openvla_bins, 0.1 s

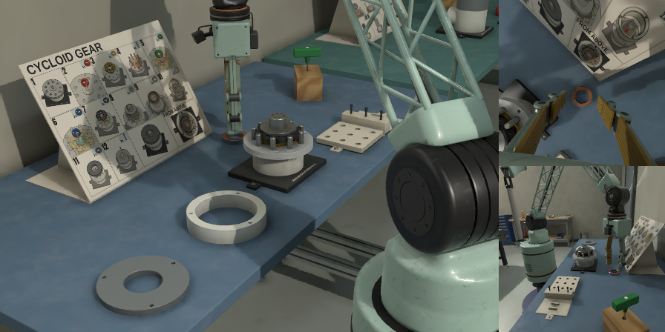R -38 -115 1601, 2 90 43, -7 -42 90, 82. Base. Camera 653, -2 -90 -44

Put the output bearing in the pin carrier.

128 128 128 128 128 128 119 128 128 128
